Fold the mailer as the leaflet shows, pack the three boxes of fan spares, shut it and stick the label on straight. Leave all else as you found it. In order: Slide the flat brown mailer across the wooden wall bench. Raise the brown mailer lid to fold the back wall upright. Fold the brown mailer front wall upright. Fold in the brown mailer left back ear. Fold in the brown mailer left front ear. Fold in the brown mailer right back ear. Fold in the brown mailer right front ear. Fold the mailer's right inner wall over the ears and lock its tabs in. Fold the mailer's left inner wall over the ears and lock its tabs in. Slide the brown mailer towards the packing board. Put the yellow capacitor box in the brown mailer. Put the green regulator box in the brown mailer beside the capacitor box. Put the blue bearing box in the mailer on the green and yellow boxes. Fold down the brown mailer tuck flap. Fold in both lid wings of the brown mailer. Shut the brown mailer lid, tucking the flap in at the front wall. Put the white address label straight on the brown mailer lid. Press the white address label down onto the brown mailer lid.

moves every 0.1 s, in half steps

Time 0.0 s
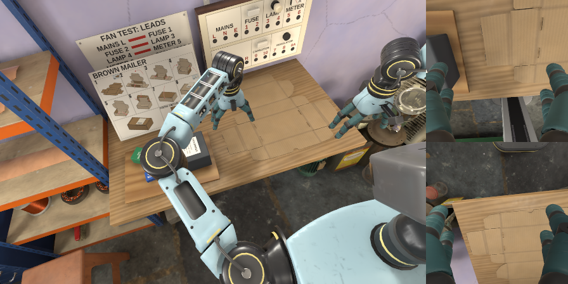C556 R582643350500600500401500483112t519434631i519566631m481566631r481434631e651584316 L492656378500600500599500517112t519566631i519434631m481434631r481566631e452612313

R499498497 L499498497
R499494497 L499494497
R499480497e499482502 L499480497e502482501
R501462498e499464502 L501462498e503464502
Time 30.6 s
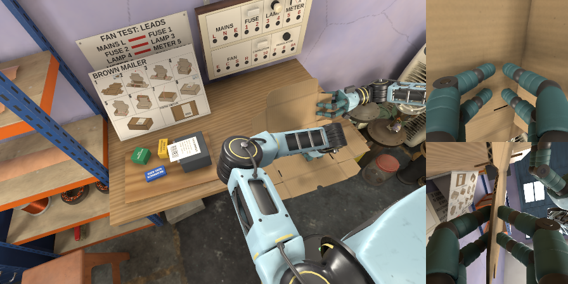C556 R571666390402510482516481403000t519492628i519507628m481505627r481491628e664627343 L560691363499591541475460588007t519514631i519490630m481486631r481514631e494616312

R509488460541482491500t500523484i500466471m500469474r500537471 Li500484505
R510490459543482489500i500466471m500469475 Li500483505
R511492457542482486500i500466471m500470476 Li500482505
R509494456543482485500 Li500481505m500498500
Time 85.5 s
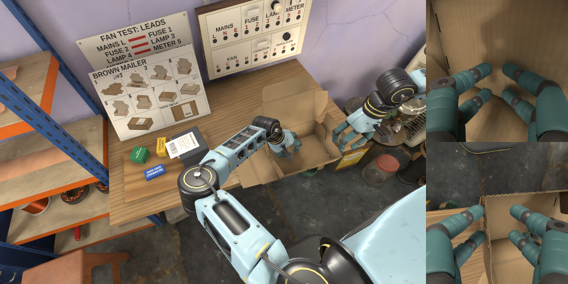C556 R580664350477597494406476474030t518477631i519523631m481523631r481477631e669607344 L544691364549586516417552478011t519513631i519486631m481486631r481514631e471622298

R499500497
R498500499500500500500 Lr500502500
R497500498
Rr500502500
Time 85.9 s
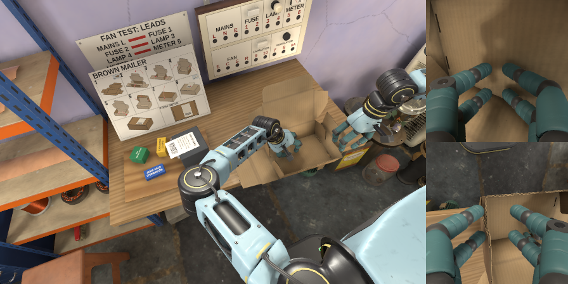C556 R580664350477597494406476474030t518477631i519523631m481523631r481477631e669607344 L544691364549586516417552478011t519514631i519486631m481486631r481515631e471622298

hold
R517502504498500506500
R547508511496500517500
R575514520494500525500 Lt500520504r500501501
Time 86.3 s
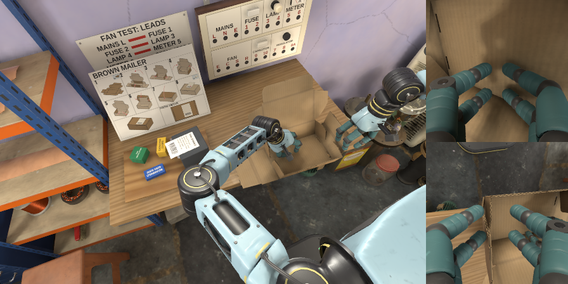C556 R583665351473596493407472475030t518477631i519523631m481523631r481478631e673607340 L544691364549586516417552478011t519513631i519486631m481486631r481515631e471622298

R588520525492500528500
R590520527493500526500r500500501
R588518530493500522500r500499500
R585508531498500515500
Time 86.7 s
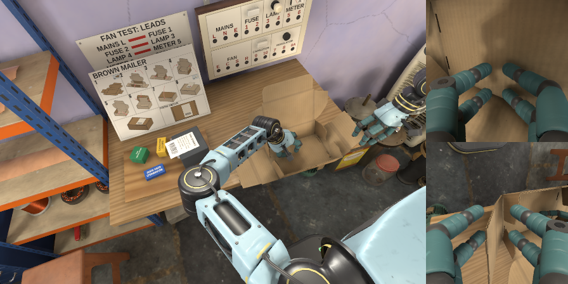C556 R601668356457589488414455476030t518477631i519523631m481523631r481478631e685607321 L544691364549586516417552478011t519514631i519486631m481486631r481514631e471622298

R584492532r500499500 Lr500501500
R568482527
R540486516500500500500
hold
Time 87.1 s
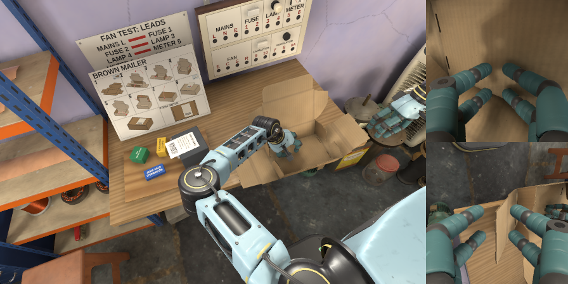C556 R611666360454588488415453477030t518477631i519523631m481523631r481477631e688606313 L544691364549586516417552478011t519514631i519486631m481486631r481515631e471622298

Lt500520504
Lr500501500
Lr500501500
Lt500521504r500500501
Lr500499500
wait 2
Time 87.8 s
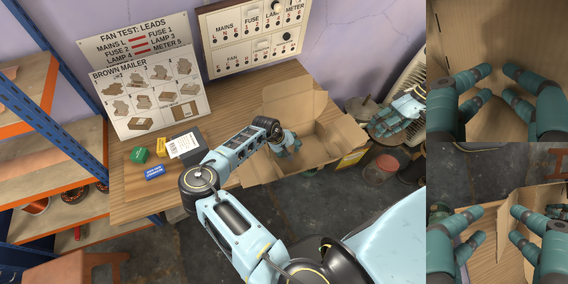C556 R611666360455588488415453476030t518477631i519523631m481523631r481477631e688606313 L544691365549586516417552478011t519514631i519486631m481486631r481514631e471622298

R516528515t500495500i500505500m500505500r500495500 L502498489498500515500t499531501i500491500m500491500r500509500
R537558535 L505484482493500529500t499533501
R553580548r500495500 L508472477490500541500t500533500
R558584551 L508466477491500544500
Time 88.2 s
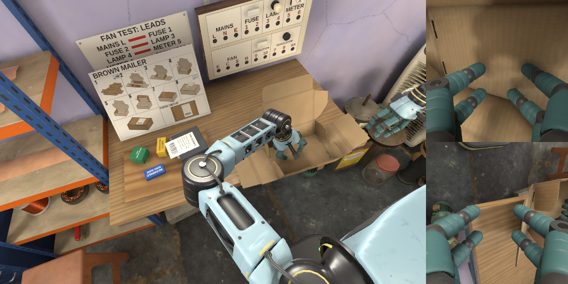C556 R616674365454588487415453477038t518473631i519527631m481527631r481473631e688607315 L545688362538592513411540476041t518536632i519479631m481478632r481522631e474617302

R546580551 L509458475491500544500t500511499i500498500
R525568549 L505452474489500543500t500485500
R480542539 L484448473490500538500t500478500
R444518524 L458446476488500533500t500479499
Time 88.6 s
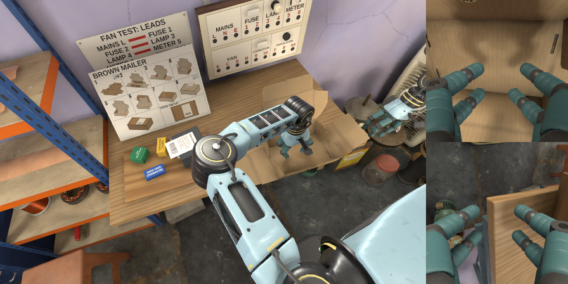C556 R621686374454588487415452477039t518472631i519528631m481528631r481472631e685608322 L545681358513599507404515475042t518535632i519477631m481477631r481523631e480607307

R443502511 L429442474488500526500t500488499
R466496502 L410448473488498519500i500501500m500501499r500499499e466456476
L413480473t500497499i500505499m500506498r500494498
L427516477496500507500t500492497i500515495m500517495r500484495
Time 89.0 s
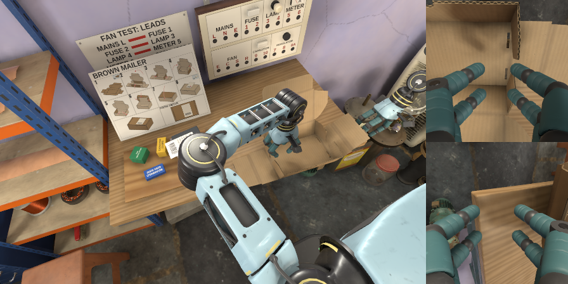C556 R614686376455588488415453476039t518472631i519528631m481528631r481472631e682609326 L532673354502600501404502474029t518523631i519478631m481478631r481522631e475599303

R499500497 L453544484t500495499i500507498m500507498r500493498
L477554492t500486496i500519493m500519493r500481493
L492556497t500499502i500497503m500495503r500504503
L499552497t500497500i500505500m500505500r500495500
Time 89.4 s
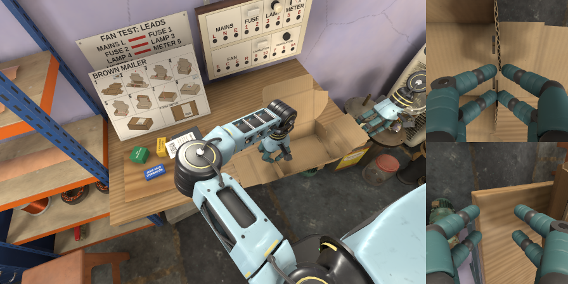C556 R614687376455588488415453477039t518472631i519528631m481528631r481472631e682609326 L526683353500600500403500474007t518514629i519491628m481491628r481509628e473603302

L499536497500500500500t500505503i500491505m500489505r500510505
Li500494502m500493502
L499504497m500493502r500507502
Li500496501
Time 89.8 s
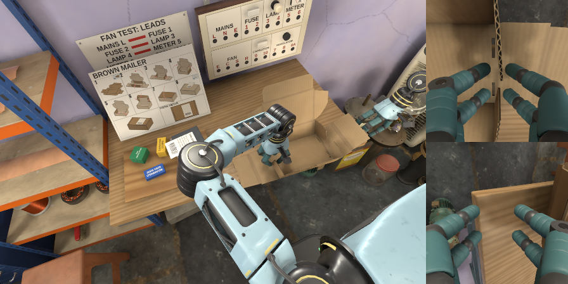C556 R614687376455588488415453477039t518472631i519528631m481528631r481472631e682609326 L526686353500600500403500474017t518517631i519484631m481484631r481516631e473605302

hold
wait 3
R501498498
hold
hold
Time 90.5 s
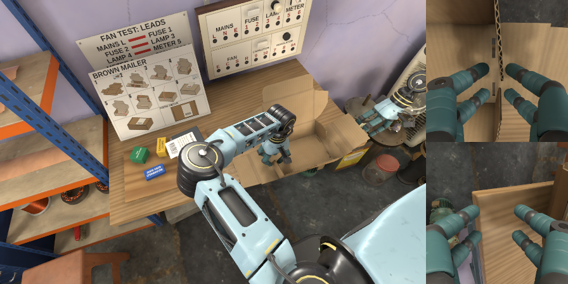C556 R614687376455588488415453477039t518472631i519528631m481528631r481472631e683609326 L526686353500600500403500474018t518517631i519483631m481483631r481517631e473605302

hold
Lt500495500i500506500m500505500r500495500
hold
Lt500495500m500505500r500495500
Lt500495500i500506500m500505500r500495500
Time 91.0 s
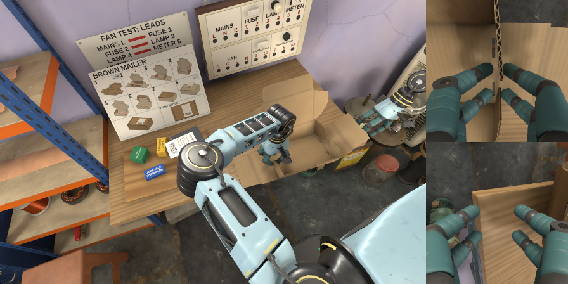C556 R614687376455588488415453477039t518472631i519528631m481528631r481472631e683609326 L526686353500600500403500474008t518512631i519488631m481488631r481513631e473605302

Lt500495500i500506500m500505500r500495500
Lt500495500i500506500m500505500r500495500
Lt500494500i500505500m500505500r500495500
Lt500499500i500501500m500505500r500495500
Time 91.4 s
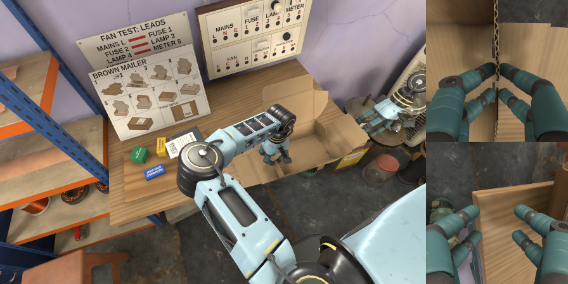C556 R614687376455588488415453477039t518472631i519528631m481528631r481472631e683609326 L526686353500600500403500474000t518508632i519492632m481492632r481509632e473605302

Lt500496498i500507497m500505498r500495498
Lt500494496i500512494m500509495r500490495
Lt500491495i500516492m500513493r500487493
Li500515492
L499500497i500514493m500512494
L499506497
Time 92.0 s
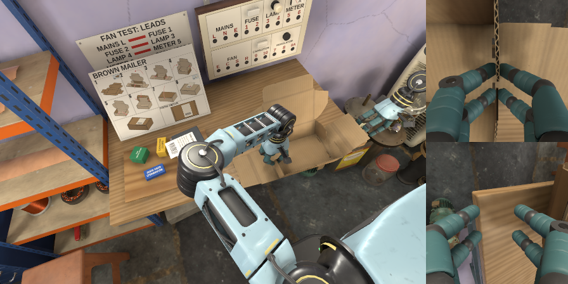C556 R614687376455588488415453477039t518472631i519528631m481528631r481472631e683609326 L526686353500600500403500474000t518508631i519494631m481493631r481507631e473605302

L499514497
L501520498
L501526498
L502532497
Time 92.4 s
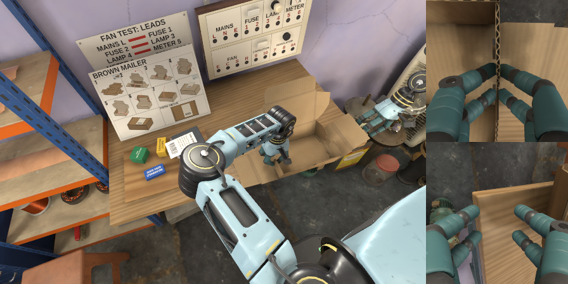C556 R614687376455588488415453476039t518472631i519528631m481528631r481472631e682609326 L526688353500600500403500474000t518508630i519494631m481494630r481507631e474606303

R498500499 L502534497
hold
L499516497
hold
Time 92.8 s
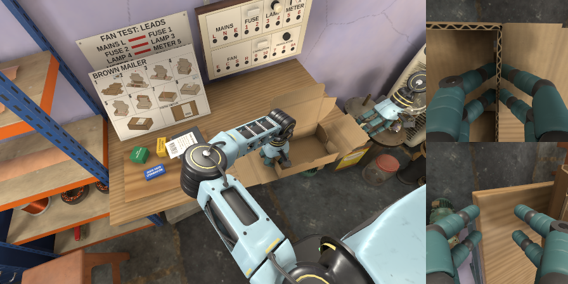C556 R614687376455588488415453477039t518472631i519528631m481528631r481472631e682609326 L527691353500600500403500474000t517508630i519494631m481494630r481508631e475608303

hold
hold
hold
R478466493500500496500t500495500i500505500m500505500r500495500 L498502496
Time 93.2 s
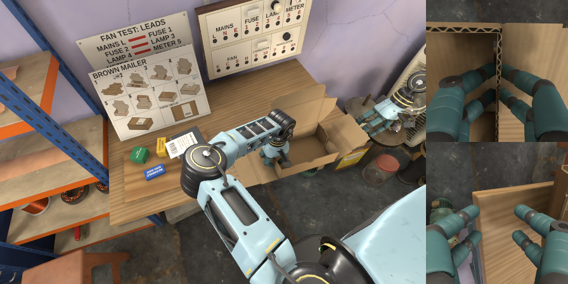C556 R614686376455588488415453477040t518472631i519528631m481528631r481472631e682609326 L527691353500600500403500474000t517508630i519494631m481494630r481508631e475608303

R456438486501502491500 L499500497
R436422481502502489500 L499498497
R424426478t500498500
R412442475i500502500
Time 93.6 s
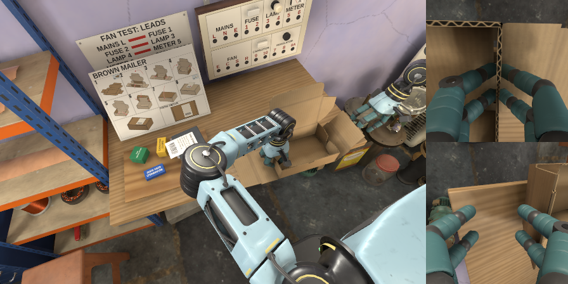C556 R603674373459591489412458477048t518467631i519532631m481532631r481467631e682608328 L527691353500600500403500474000t518508630i519494631m481493630r481508631e475608303

R406458473t500496500i500504500m500504500r500496500
R407472474i500504500e465498551
R414484476t500497500i500505500r500497500e463498550
R422498477e460498548
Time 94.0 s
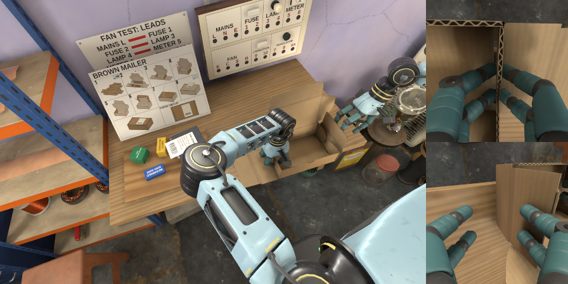C556 R589670369460591489412458477054t518464631i519535631m481535631r481465631e676608336 L527691353500600500403500474000t518508630i519494631m481493630r481508631e475608303

R433510479t500501500i500502500m500501500r500501500
R441522481i500501500r500501500
R447532483i500501500m500499500
R456538486501500498500t500507499i500490499m500490499r500511499
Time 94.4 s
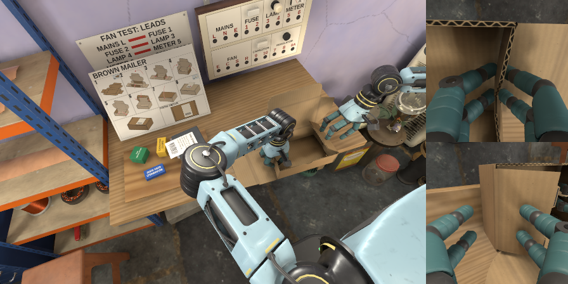C556 R578674366459591489412458477053t518465631i519534631m481532631r481465631e670609343 L527691353500600500403500474000t518508631i519494631m481493630r481508631e475608303

R467540488t500515497i500478495m500479495r500523495
R479536492503500492500t500525493i500463487m500465487r500537487
R489530495505500489500t500527490i500461482m500460482r500538482
R497522498506500483500t500494503i500511504m500510503r500489503 Lt501492497i499513494m499511495r499487494
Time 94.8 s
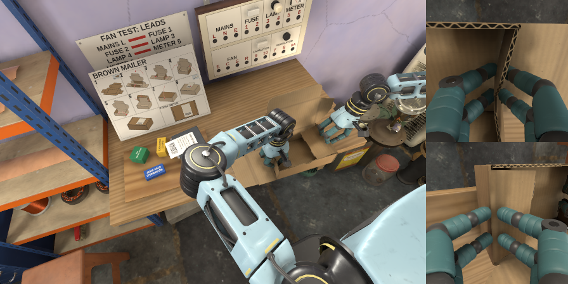C556 R574679365463592490411461477005t518486626i519508624m481508624r481487626e665611346 L526691353500600500403500474000t518508631i519494631m481493630r481508631e475608303

R499518497506500480500t500487506i500521508m500520508r500485506
R499520497504498479500t500485506i500525509m500525508r500482506 L498500499
R500518500505500482500t500497502i500517506m500516505r500493503
R504512500504500486500t500503500i500509503m500509503r500502500
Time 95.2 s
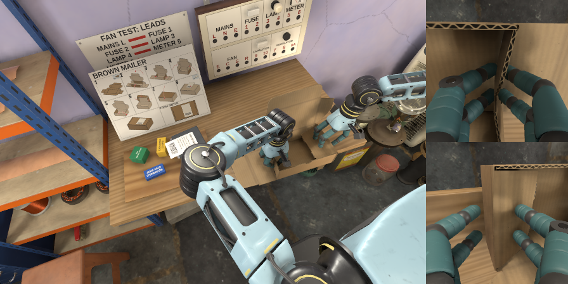C556 R574682365474596493407473475040t518474632i519530632m481530632r481473632e661611349 L526691353500600500403500474000t518508631i519494631m481493631r481508631e475608303

R506510499504500490500m500503502
R506506499502500494500i500499501m500499501
Ri500497500m500496500
Ri500494500m500494500
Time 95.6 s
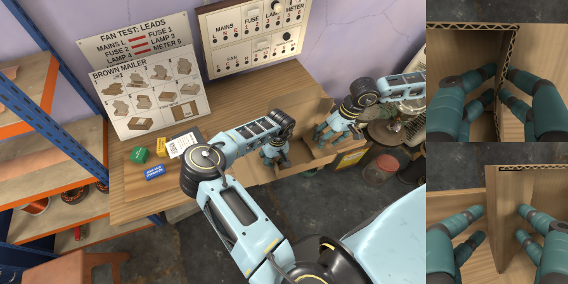C556 R575683365476597494406476475039t518477631i519532633m481532633r481477631e660611350 L526691353500600500403500474000t518508631i519494631m481493631r481508631e475608303

Ri500493499m500492499r500501500
Ri500491499m500491499
Ri500491499m500491499
Ri500492498m500491498 Lt501495498i499509496m499508496r499491496
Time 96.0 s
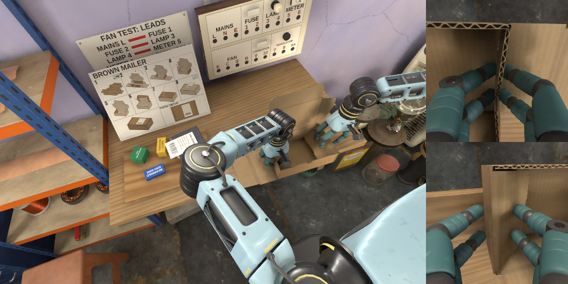C556 R575683365477597494406476475032t518477631i519526633m481525633r481478631e660611350 L526691353500600500403500474000t518508631i519494631m481493631r481507631e475608303

Ri500492498m500492498 Lt500498499i500503499m500502499r500497499
Rm500493498 Lt500501500i500499500m500499500r500501500
Rm500495498 Lt500504500i500497500m500497500r500504500
Ri500496499 Lt500506500i500493500m500495500r500506500
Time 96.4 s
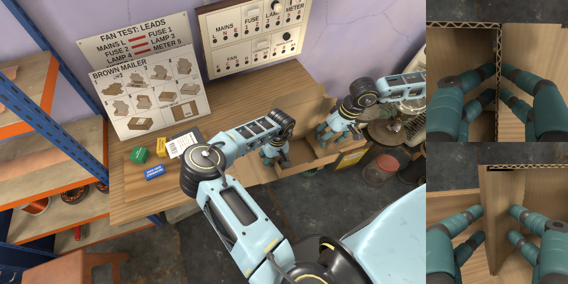C556 R575683365477597494406476475028t518477631i519522631m481521631r481477631e660611350 L526691353500600500403500474003t518510631i519491631m481491631r481510631e475608303

Lt500507500i500491500m500493500r500507500
Lt500504500i500494500m500495500r500505500
Ri500497499m500497499 Lr500502500
Rt500501499
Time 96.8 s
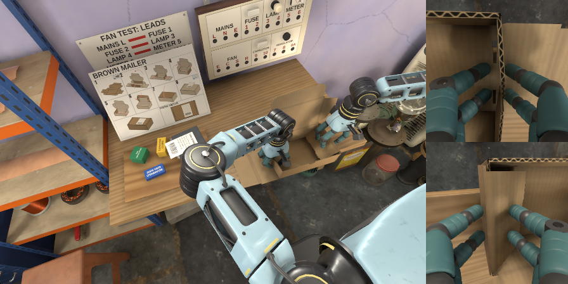C556 R575683365477597494406476475028t518477631i519522631m481521631r481477631e660611350 L526691353500600500403500474014t518515631i519485631m481485631r481515631e475608303

Lt501500500
Rm500498499r500502499 L501488498
L500450500
Rt500502500 L500412500500502500500t500495500i500506500m500505500r500495500
Ri500498499m500498500 L504408500501512498500
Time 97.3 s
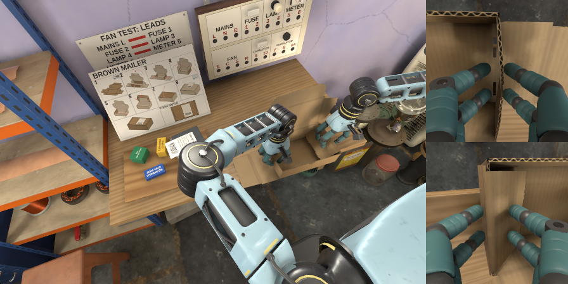C556 R575683365477597494406476475028t518477631i519522631m481521630r481477631e660611350 L526684353500600500403500474013t519515631i519485631m481486631r481514631e474605302

Rr500502500 L510428499502522497500r500495500
L516456501503534495500t500495500i500506500m500505500r500495500
Rm500498500 L519476503503542495500t500495500i500506500m500505500r500495500
L519488503504546493500m500505500r500495500
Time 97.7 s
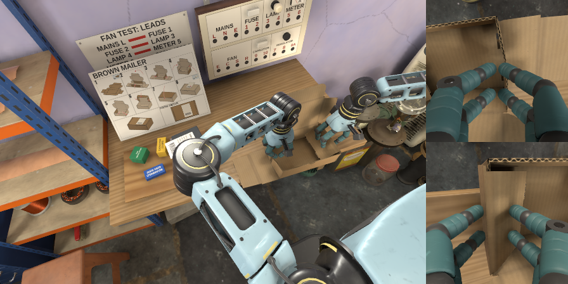C556 R575683365477597494406476475028t518477631i519522631m481522631r481477631e660611350 L529674353503600502400503491000t519508631i519493631m481492631r481508631e473601302

L519492503504546493500t500499500i500502500m500501500r500499500e503498502
Rt501502500m500498500 L521494501507546493500t500496498i500507496m500506497r500493497
L522494502506546494500t500492497i500512494m500511495r500488495
Rr500502500 L522494502507546493500t500491496i500515493m500514493r500486493
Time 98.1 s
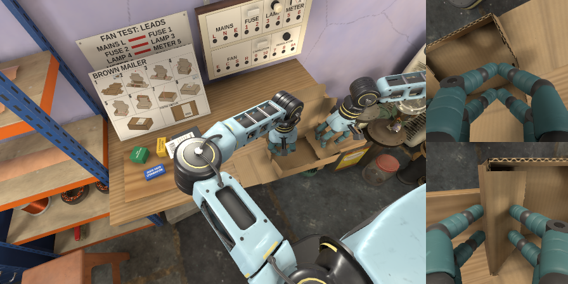C556 R575683365477597494406476475028t519478631i519522631m481522631r481477631e660611350 L533673354507600504402507520000t519507631i519495631m481494631r481506631e473601302

Rm500499500 L519494503504546493500t500497499i500506498m500505498r500495498
Ri500498500 L519496503507546493500i500505498m500504498r500496498
L518498502507546493500t500498499
Rt499501500 L518502502509546494500r500496498
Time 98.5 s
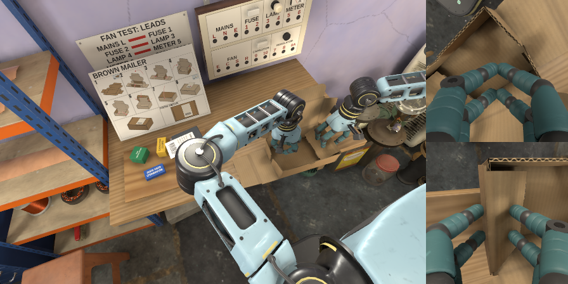C556 R575683365477597494406476475028t519478631i519522631m481522631r481478631e660611350 L536672355513599504412509546000t519507631i519494631m481493631r481506631e474602302

Rt499501499r500502499 L516504501510546492500i500505498m500504498
L515508502512546493500
L513510501512544493500r500496498
L513512501514544493500i500504497
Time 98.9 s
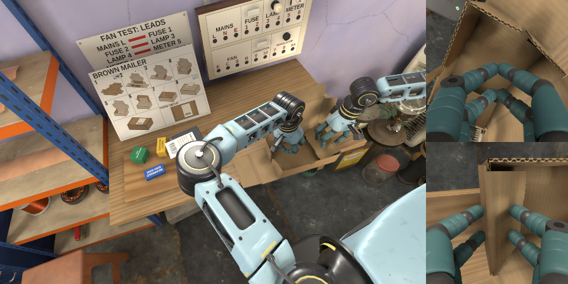C556 R575683365477597494406476475028t518478631i519522631m481522631r481478631e660611350 L539673356517598506426509567000t519507631i519495631m481493631r481506631e474605302

L512512500514544493500
L512512500514546493500t500498498
L511512502513546494500t500498499i500504498
L512512503513544494500
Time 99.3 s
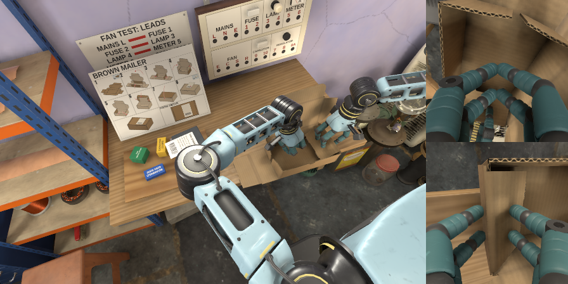C556 R575683365477597494406476475028t518478631i519522631m481522631r481478631e660611350 L542676357524597508451505587000t519507630i519494630m481493631r481506631e473608302

Rt500501500 L517516504513542491500
L532526506513536487500t500498499
L547538511512526481500m500503498r500497498
L563546517510514480500
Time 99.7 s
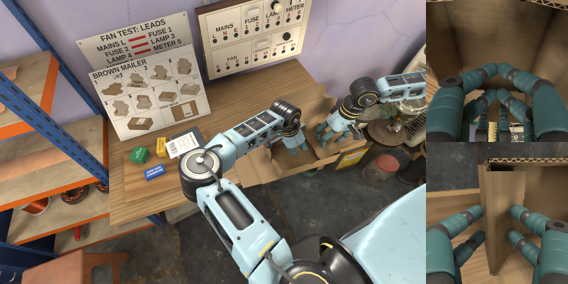C556 R575683365477597494406476475028t518477631i519522631m481522631r481478631e660611350 L547680358533594509472501596000t519507630i519494630m481493630r481506631e474613303

Rm500499499 L569548518506506483500
L567540517
Rt501502500r500503500 L556528512
Ri500499500 L535514505503498499500
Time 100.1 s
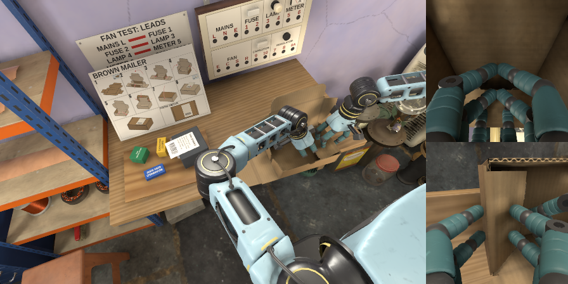C556 R575683365477597494406476475028t518478631i519522631m481522631r481478631e660611350 L557687361540591509475501597000t519507630i519494630m481493630r481506630e482619306

hold
Rm500500501r500502500
Ri500501500
hold
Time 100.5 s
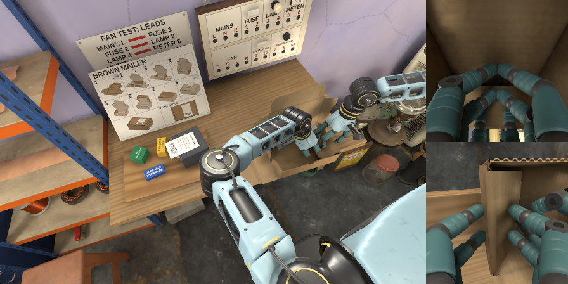C556 R575683365477597494406476475027t519478631i519521631m481522631r481478631e660611350 L561688362540591511474500597000t519507630i519494630m481493630r481506630e483620307

Rt499500500 Lm500503499
R499498497500500504500t499503500i500496499m500496499r500505499 L501500498
R503498499495500518500t499509498i500487496m500487496r500514496 L503502499499500502500
R507496500491500532500t500515495i500478492m500478492r500522492 L504502500500500504500
R509496501489500543500r500521492 L507502500498500506500
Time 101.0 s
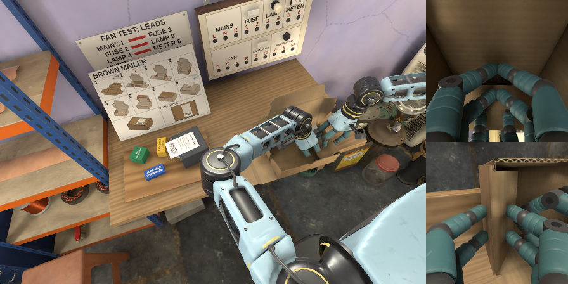C556 R576683365469595491409467476017t518483630i519516630m481516630r481483630e664612348 L561689362539592510474500597000t519507630i519494630m481493630r481506630e484620307

R512496500490500546500t500506497i500489496m500489496r500512495 L507502500498500506500
R510494499489500547500t500499500i500497499m500496498r500503499 L507502500498500506500t500499499
R509494501489500547500t500497501i500499499m500499499r500499500 L506502499
R509494501487500546500t500496502i500500499m500499499r500497501 L507502500500500504500t500497499i500505498m500505498r500496498
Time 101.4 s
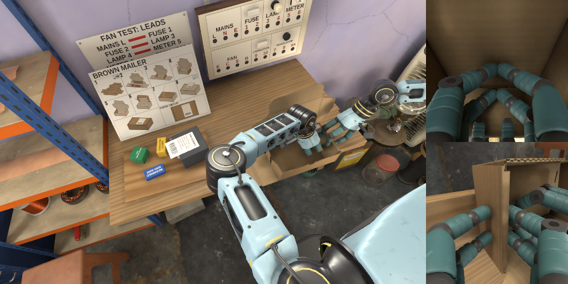C556 R577682365444582485421442479015t518485629i519516630m481516630r481486629e672613340 L562689362535593509474500597000t519508630i519494630m481493630r481506630e486619309

R511496502488500545500t500499500m500499499r500499500 L507502500500500504500t500494498i500510496m500510496r500491496
R511498502488500545500t500503499i500499500m500499500r500503499 L507502500498500506500t500492497i500512494m500512495r500488495
R509500501490500546500t500502498i500501500m500501500r500502499 L509502501498500506500t500492497i500512494m500512495r500488495
R509500501490500546500t500500499i500502500m500502500r500500499 L510502499497500508500t500492497i500512494
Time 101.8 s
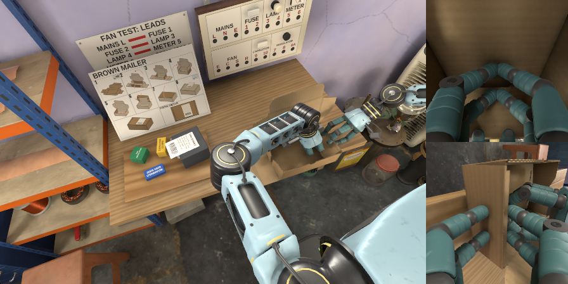C556 R578681366425563479439422484019t518483629i519518630m481518631r481483630e676615336 L564690363532594508474500597000t519507630i519495630m481494630r481506630e489619310

R506500502490502546500r500500499 L510502499499500509500
R506500502488502545500 L512502500499500509500t500494498i500510496m500510496r500490496
R504500500490500541500 L513504501499500509500t500498500i500504499m500503499r500497499
R503500499492500531500r500502500 L517504504498500511500i500503499
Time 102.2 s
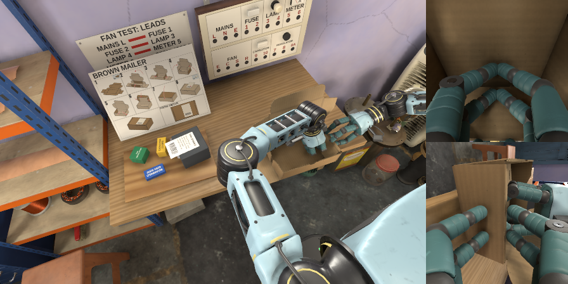C556 R580681366411540476462408490022t518481629i519520630m481520630r481481629e676619335 L565690363527596507474500597000t519507631i519495631m481494631r481506630e493618311

R498500499496500521500r500502500 L519504503498500511500t500497499i500505498m500504498r500496498
R493498496 L522504502497500508500t500494497i500510495m500510496r500491496
Rr500504499 L527506503t500492496i500513493m500512494r500488494
Rt500502500 L529506502t500492496
